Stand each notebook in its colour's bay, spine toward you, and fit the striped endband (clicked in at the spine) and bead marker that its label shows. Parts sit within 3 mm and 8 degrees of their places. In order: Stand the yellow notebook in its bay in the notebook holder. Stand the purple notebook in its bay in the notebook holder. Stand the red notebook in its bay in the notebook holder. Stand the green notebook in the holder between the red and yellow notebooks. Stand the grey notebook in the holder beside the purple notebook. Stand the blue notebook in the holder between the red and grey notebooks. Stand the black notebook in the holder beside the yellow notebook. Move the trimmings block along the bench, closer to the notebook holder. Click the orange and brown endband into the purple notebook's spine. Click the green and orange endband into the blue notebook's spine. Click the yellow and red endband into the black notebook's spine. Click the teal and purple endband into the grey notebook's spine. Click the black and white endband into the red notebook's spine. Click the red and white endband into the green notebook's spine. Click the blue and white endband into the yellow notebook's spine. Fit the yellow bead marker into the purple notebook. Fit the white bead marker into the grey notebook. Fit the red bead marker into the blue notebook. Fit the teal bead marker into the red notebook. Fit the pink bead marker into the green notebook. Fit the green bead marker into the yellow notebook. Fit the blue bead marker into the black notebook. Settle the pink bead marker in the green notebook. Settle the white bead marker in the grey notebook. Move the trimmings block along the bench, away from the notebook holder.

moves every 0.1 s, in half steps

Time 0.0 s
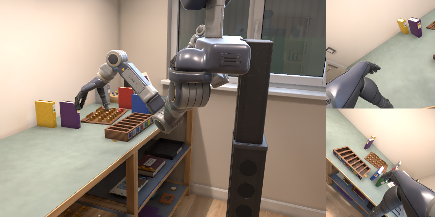C516 R532559690500600500402500521096t515488623i521606624m504606625r487607622l472604602e576561637 L433580554500600500598500479096t515512623i521394624m504394625r487393622l472396602e510583530

R502498497 L502498497
L501498498
L497492498500502503500
L490482497504504505500e485498497
L481470499506506509500e472498494
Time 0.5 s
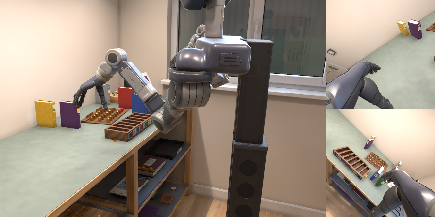C516 R532559690500600500402500521096t515488623i521606624m504606625r487607622l472604602e576561637 L431578554498600501597502477096t515512623i521394624m504394625r487393622l472396602e508583529

L474460498506510512500e463498490
L470450498505512516500e452494488
L468440497504516518500e446494483
L466434493504518522500e438492477
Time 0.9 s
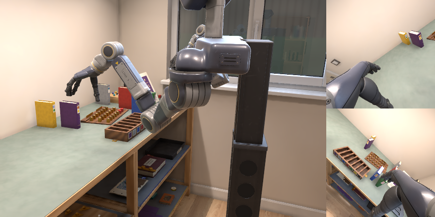C516 R532559690500600500402500521096t515488623i521606624m504606625r487607622l472604602e576561637 L424566555486599505593515467096t515512623i521394624m504394625r487393622l472396602e498582527

L465430490501520526500e432492471
L467430488498522526500e428492463
L469434485493524527500e424490452
L473440483487526528500e423488442
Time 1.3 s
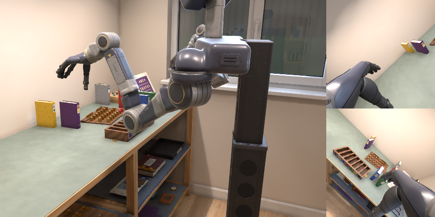C516 R532559690500600500402500521096t515488623i521606624m504606625r487607622l472604602e576561637 L415552552467594505581531451096t515512623i521394624m504394625r487393622l472396602e483580518

L477450481483528527500e425488433
L480464476477528525500e428488426
L483482473472528522500e434488418
L487498471470528518500e440486412
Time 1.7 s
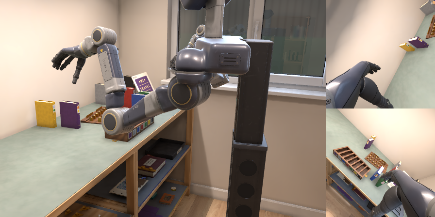C516 R532559690500600500402500521096t515488623i521606624m504606625r487607622l472604602e576561637 L410545547451587496563532429096t515512623i521394624m504394625r487393622l472396602e467577502

L487516466466526513500e449486406
L489532460463524507500e458484405
L491546454462524502500e466482404
L493556448464522496500e473482404
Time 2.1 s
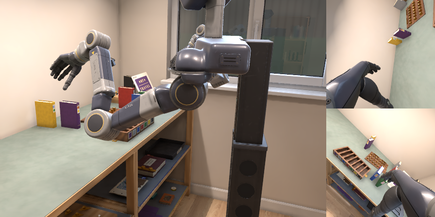C516 R532559690500600500402500521096t515488623i521606624m504606625r487607622l472604602e576561637 L407553538445581481547511412096t515512623i521394624m504394625r487393622l472396602e457574481

L495562442464518491500e482482408
L497568439467516488500e491484414
L500568438471514486500e497486422
L505562439475510484500e502486430
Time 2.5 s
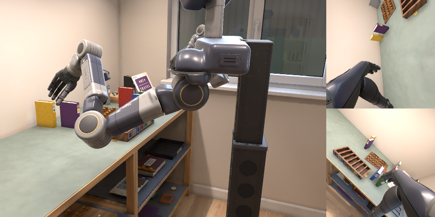C516 R532559690500600500402500521096t515488623i521606624m504606625r487607622l472604602e576561637 L406568524449580467536485408096t515512623i521394624m504394625r487393622l472396602e455571462

L507556443479508485500e505486439
L509550450483506485500e506490450
L508540459487506488500e505492462
L508528469490504490500e503492475
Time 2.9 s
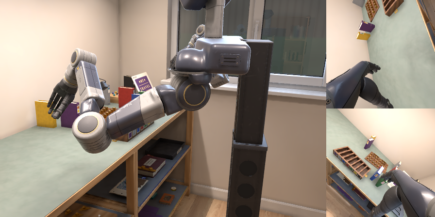C516 R532559690500600500402500521096t515488623i521606624m504606625r487607622l472604602e576561637 L408578514456580460529471409096t515512623i521394624m504394625r487393622l472396602e456569450

L505516479495502494500e502494487
L503506490498500496500
hold
hold
hold
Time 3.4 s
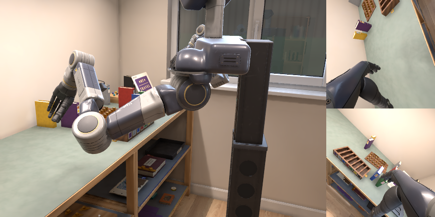C516 R532559690500600500402500521096t515488623i521606624m504606625r487607622l472604602e576561637 L409580512458580458528468410096t515512623i521394624m504394625r487393622l472396602e456568448

hold
L502498497
hold
L504496495
hold
L504498495
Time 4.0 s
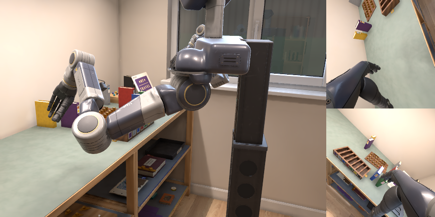C516 R532559690500600500402500521096t515488623i521606624m504606625r487607622l472604602e576561637 L409580512458580458528468410096t515512623i521394624m504394625r487393622l472396602e457568448

hold
hold
E503500
E521503
E551508
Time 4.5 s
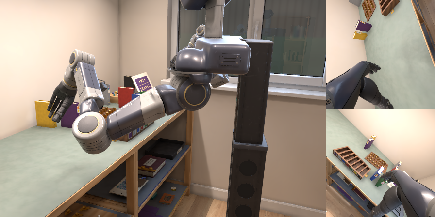C516 R532559690500600500402500521096t515488623i521606624m504606625r487607622l472604602e576561637 L409580512458580458528468410096t515512623i521394624m504394625r487393622l472396602e457568448

E584513
E609517
E619519
E611518
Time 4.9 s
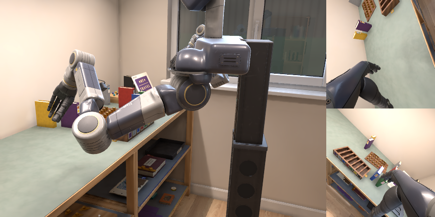C516 R532559690500600500402500521096t515488623i521606624m504606625r487607622l472604602e576561637 L409580512458580458528468410096t515512623i521394624m504394625r487393622l472396602e457568448

E585513
E550508
R501498498
hold
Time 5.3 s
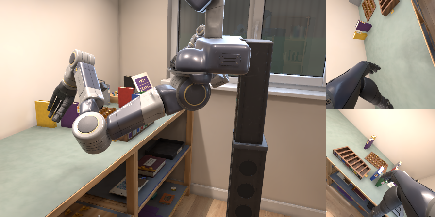C516 R532559690500600500402500521096t515488623i521606624m504606625r487607622l472604602e576561637 L409580512458580458528468410096t515512623i521394624m504394625r487393622l472396602e457568448

hold
hold
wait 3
Li499500500m500510500r500504501
Li497500500m500534493r500524499l501512505
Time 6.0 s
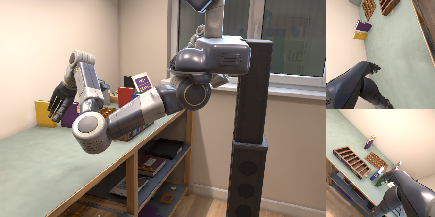C516 R532559690500600500402500521096t515488623i521606624m504606625r487607622l472604602e576561637 L409580512458580458528468410096t515512623i521394624m504400625r488396622l472396602e457568448

Li495500500m501555471r501558481l504543504
Li495500500m502550457r502560455l507563481
Lm502528461r503539449l506551456
Ll503523456
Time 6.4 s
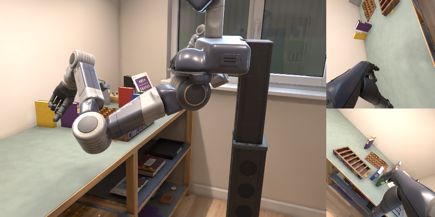C516 R532559690500600500402500521096t515488623i521606624m504606625r487607622l472604602e576561637 L409580512458580458528468410072t515512623i515395624m506456582r490460575l479462576e457568448

Lm501503492
Lm500500495l500499494
Lr500500498l501500498
Lm500499497r500500498l501500498
hold
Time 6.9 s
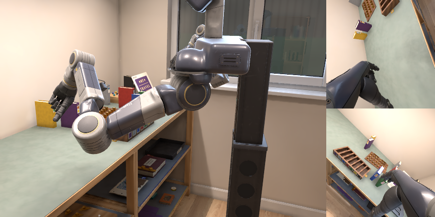C516 R532559690500600500402500521096t515488623i521606624m504606625r487607622l472604602e576561637 L409580512458580458528468410072t515512623i515395624m506456575r490460568l479462561e457568448

Lr500500498l500500499
Lr500499499l500499499
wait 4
R489502478500492502500t500501501i500499501m500498500r500498500l500499501 L495502475502498502500t500498500i500504501
R474506454502484502500t500510501i500490501m500490500r500490500l500493504 L487506448503494503500t500490502i500516502
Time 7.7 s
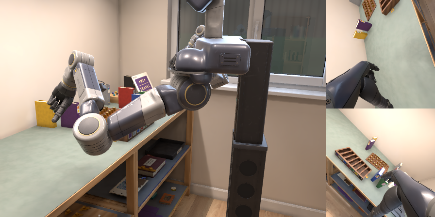C516 R530560687499600500401500517096t515489623i521604625m504605625r487605622l472604603e576562637 L408580509457580458530469410069t515511623i515397624m506456574r490460566l479461560e457569446

R460510435502478502500t500511501i500487501m500488500r500488500l500492504 L477508421505492503500t500487501i500517501
R451510423503474503500t500515501i500487500m500488500r500488500l501492504 L472510406505492505500t500485501i500513501
R445514416503470503500t500513500i500488500m500488500r500488500l501491504e484538491 L470512398505490505500t500489500i500511500
R445516414503468503500t500513500i500488500m500488500r500488500l500492503e486532491 L472512396507490505500t500489500i500512500
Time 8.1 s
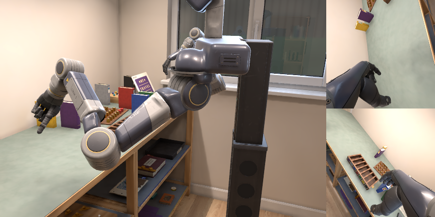C516 R519563671498600503400498496067t515506624i521587625m504589625r488589622l473592608e573571635 L402583488458581459537474411043t515494625i515416626m506456574r490460566l479461560e465574435

R445516416503468503500t500512500i500487500m500488500r500488500l500490502e482528494 L472510396507490505500t500488500i500511500
R443514416501468504500t500510500i500494500m500488500r500489500l500487501e478528494 L470510396505488505500t500489500i500505500
R443514414501466504500t500508500i500497500m500499500r500494500l500492500e485520495 L470512396505488505500t500498500i500504500
R443514414503466503500t500499500i500497500m500498500l500500499e491514496 L470512396507490505500t500489498i501515497m500500498r500500498l500500498
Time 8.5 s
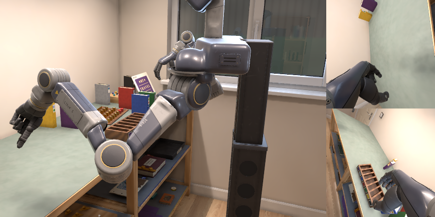C516 R506566653495600504404496471046t515518624i521578625m504579625r488577622l472579610e569576634 L395585466458581459545480413029t515485625i515425626m506456574r490460566l479461560e474579426

R445516416503468503500t500502500m500498500r500498500l500498500e483516497 L472512398507490505500t500498500i500501500m499500500r499500500l500501500
R445516416501468504500t501514498i500491499m500492499e473516500 L472512396505488505500t501489499i501508499m500500499r500500499l500500499
R443516416501468504500t500503500i500498500m500499500e482504504 L470512398505488505500t500502501i499492501m500500501r500500501l500500501
R443514416503468505500t500498500i500501500m500499500l500499500e479500507 L470512398506490507500
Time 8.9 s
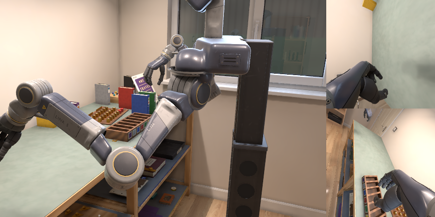C516 R493570634491600504414495449035t515524624i521572625m504575625r488576622l472578610e565578634 L388588444459582460553485416020t516478624i516429625m506456573r490460566l479461559e481581421

R445514416503468505500e467502509 L470510398506490507500
R445514416503468503500e470492513 L470510398507490505500
R446514419501470504500t500499500e468488513 L470512398507490505500
R452514426501472504500e457498509 L472512398505488505500
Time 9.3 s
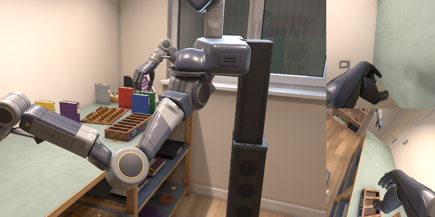C516 R480573616488599504429494430042t515518624i521575625m504575625r488576622l472578609e559577636 L381591421459583461560492420025t515481625i515425625m506456574r490460566l479461559e483579418

R461512441501478504500e456504505 L472510398505488505500
R473508459500484502500e466500505 L472510400505490505500
R487504478500492502500 L473510402505490505500
R499500494 L474508407505490505500
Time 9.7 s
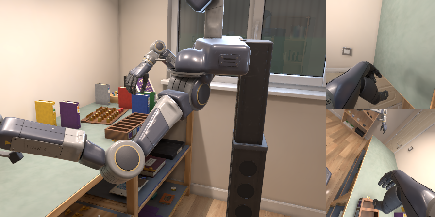C516 R475575608486599503436494423042t515518624i521575625m504575625r488576622l472578609e552577637 L374594399460583462566497425025t515481625i515425625m506456574r490460566l479461559e481574416

L480506427503492505500
L487504450503494503500
L493502477
L499498494
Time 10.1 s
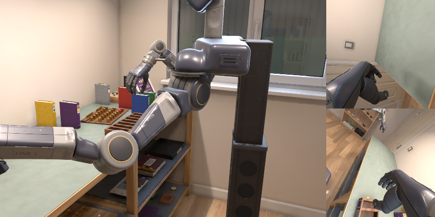C516 R475575608486599503436493423042t515518624i521575625m504575625r488576622l472578609e552577637 L371595389459583462569500427025t515481625i515425625m506456574r490460566l479461559e477568416

L502498502
hold
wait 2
L502498502
R504498501 L503498503
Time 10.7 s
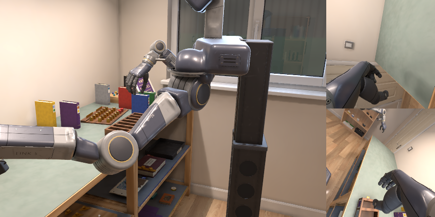C516 R475575608486599503436493423042t515518624i521575625m504575625r488576622l472578609e552577637 L371595389459583462569500427025t515481625i515425625m506456574r490460566l479461559e477568416

hold
L502498502
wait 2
B501500498
B503498492
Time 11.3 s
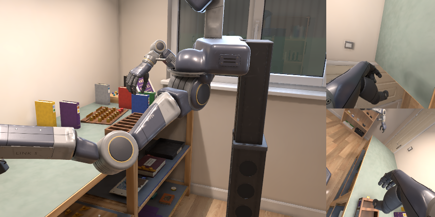C516 R475575608486599503436493423042t515518624i521575625m504575625r488576622l472578609e552577637 L371595390459583462569500427025t515481625i515425625m506456574r490460566l479461559e476568417

B505496482
B508494473
B511493464
B514491456
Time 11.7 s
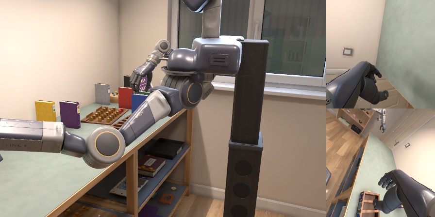C516 R480575617486599504430494429042t515518624i521575625m504575625r488576622l472578609e558577640 L359595407456583465563500422025t515481625i515425625m506456574r490460566l479461559e466568426

B516489448
B518487442
B520486436
B521485431
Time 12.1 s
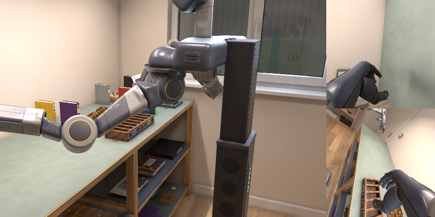C516 R492575636487599507419494442042t515518624i521575625m504575625r488576622l472578609e574577645 L337595450451583473548500412025t515481625i515425625m506456574r490460566l479461559e445568450

B522484426
B523483423
B524482420
B524482419
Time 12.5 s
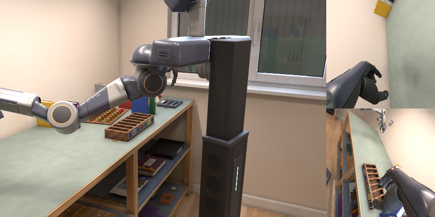C516 R514575656489599509408494462042t515518624i521575625m504575625r488576622l472578609e595577646 L320595512446583485526500404025t515481625i515425625m506456574r490460566l479461559e425568487

B524482420
B524482421
B523483423
B522484426
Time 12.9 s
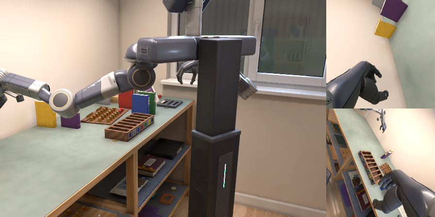C516 R541575672492599511401493486042t515518624i521575625m504575625r488576622l472578609e618577642 L318595579444583499502500400025t515481625i515425625m506456574r490460566l479461559e414568529

B521485431
B520486436
B518487442
B515489448
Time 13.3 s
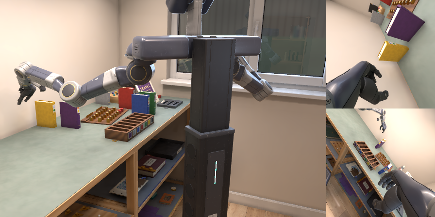C516 R566575680494599513400493506042t515518624i521575625m504575625r488576622l472578609e635577636 L328595633445583510483500402025t515481625i515425625m506456574r490460566l479461559e412568564

B513491456
B511493465
B508494474
B505496482
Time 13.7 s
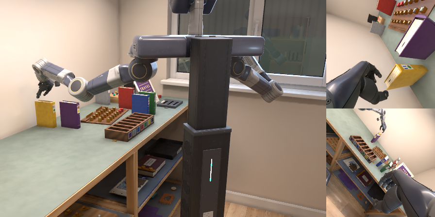C516 R580575682496599513402493517042t515518624i521575625m504575625r488576622l472578609e644577630 L339595662446583516472500404025t515481625i515425625m506456574r490460566l479461559e415568584

B503498491
hold
hold
hold
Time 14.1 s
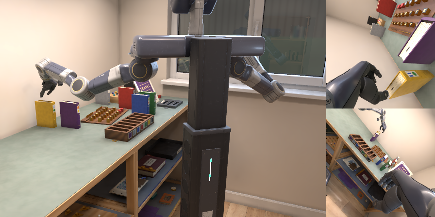C516 R582575682496599514402493518042t515518624i521575625m504575625r488576622l472578609e645577629 L341595666447583517470500405025t515481625i515425625m506456574r490460566l479461559e415568587

hold
hold
hold
hold
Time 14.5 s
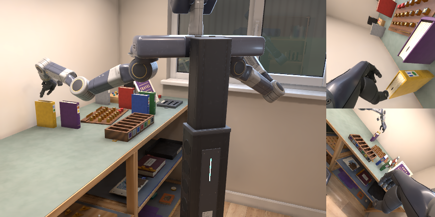C516 R582575682496599514402493518042t515518624i521575625m504575625r488576622l472578609e645577630 L341595666447583517470500405025t515481625i515425625m506456574r490460566l479461559e415568587

hold
L502512486500498500500
L503528478500496500500
L501536477
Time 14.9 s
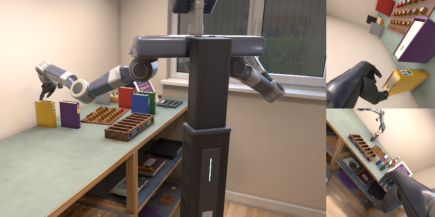C516 R582575682496599514402493518042t515518624i521575625m504575625r488576622l472578609e645577629 L341599663447583516472500404025t515481625i515425625m506456574r490460566l479461559e416571585

L500534485500498500500
L500534492
L503536497
L503532499
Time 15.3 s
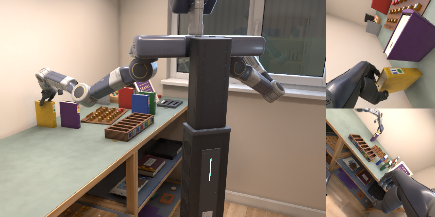C516 R582575682496599514402493518042t515518624i521575625m504575625r488576622l472578609e645577630 L341607662447583515472500404025t515481625i515425625m506456574r490460566l479461559e418575584

L503528499
L503516499
hold
Lm500500501
Lt500494500i500504500
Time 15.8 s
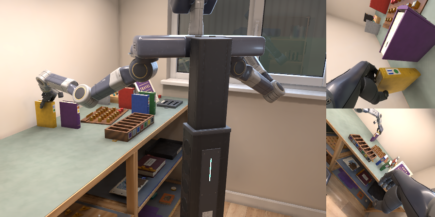C516 R582575682496599514402493518042t515518624i521575625m504575625r488576622l472578609e645577629 L341609662446583516472500404026t515481625i515425625m506456573r490460566l479461559e418576585

Lt500486500i500512500
hold
Lt500498499i501509500
Lt501491497i502507498m500500499r500500499l500500499
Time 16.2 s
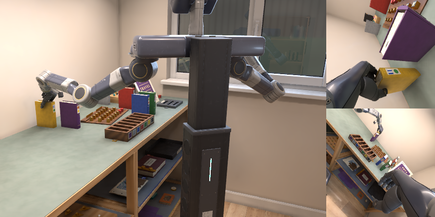C516 R582575682496599514402493518042t515518624i521575625m504575625r488576622l472578609e645577630 L341609662446583516472500404016t515475626i515432626m506456574r490460566l479461559e418576585

Lt502478492i503518493m500500497r500500497l500500497
Lt504466487i505528488m500500497
Lm500500497r500500497l501499497
Lt503467488i502530488m500500497r500500497l501499498
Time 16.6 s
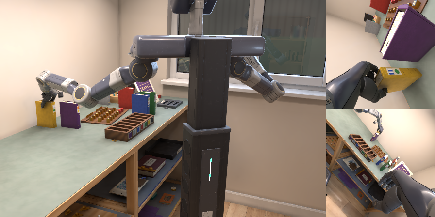C516 R582575682496599514402493518042t515518624i521575625m504575625r488576622l472578609e645577630 L340609662446583516472501404013t517473624i524433625m507456571r490460563l479460556e418576585

Li496530487m500500497r500500497l501499498
Lt502467487m500500497r500500497l500500498
hold
Lt506468487m500500497r500499497l500500498
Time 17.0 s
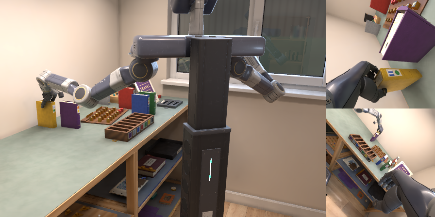C516 R582575682496599514402493518042t515518624i521575625m504575625r488576622l472578609e645577630 L341610662447583516472501404013t514473624i520433625m507456567r490460560l479460554e419577585

L499498497
L499476497
L499446497t507471489i500527489m500499498r499499498l500499498
L500410500t505475492i499523492m500499498
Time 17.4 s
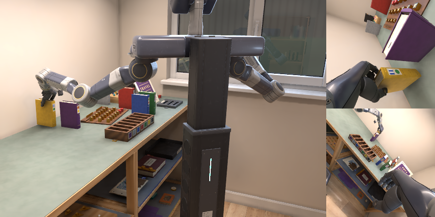C516 R582575682496599513402494518042t515518624i521575625m504575625r488576622l472578609e645577630 L340605662447583515472500404014t516473624i518433625m507456565r490459558l479459552e418575584

L503388497t505472490i501525491
L505380497t502469488i504527489r500498499e479444500
L505384497t500468487i505529488e478436504
L504386499
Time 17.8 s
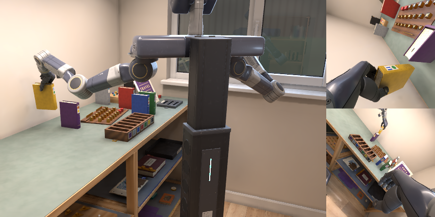C516 R582575682496599514402493518042t515518624i521575625m504575625r488576622l472578609e645577629 L341581662446583515472500404014t520473624i515433625m507455563r490457556l478459551e413564584

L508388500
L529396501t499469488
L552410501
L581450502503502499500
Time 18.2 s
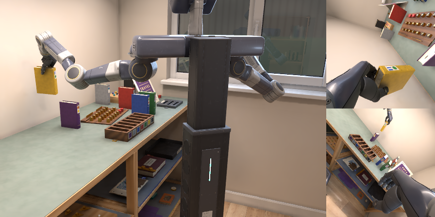C516 R582575682496599514402494518042t515518624i521575625m504575625r488576622l472578609e645577629 L346560663447583515472500404014t519473624i515432625m507455563r490457556l478459551e411554585

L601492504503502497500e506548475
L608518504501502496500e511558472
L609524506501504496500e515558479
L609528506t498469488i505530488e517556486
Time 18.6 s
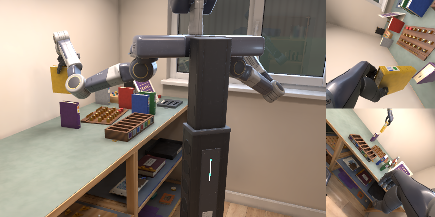C516 R582575682496599514402494518042t515518624i521575625m504575625r488576622l472578609e645577629 L368561664448584518470502405014t519473624i515432625m507455563r490457556l478459551e413566580

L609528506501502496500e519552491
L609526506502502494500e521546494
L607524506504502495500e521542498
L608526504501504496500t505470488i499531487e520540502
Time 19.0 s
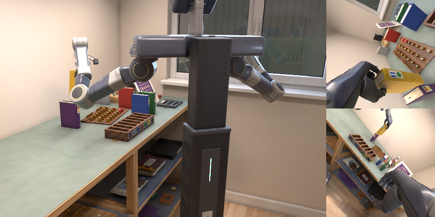C516 R582575682496599514402493518042t515518624i521575625m504575625r488576622l472578609e645577629 L392568666451585520469504405013t512472624i521432626m507455563r490457556l478459551e418577578

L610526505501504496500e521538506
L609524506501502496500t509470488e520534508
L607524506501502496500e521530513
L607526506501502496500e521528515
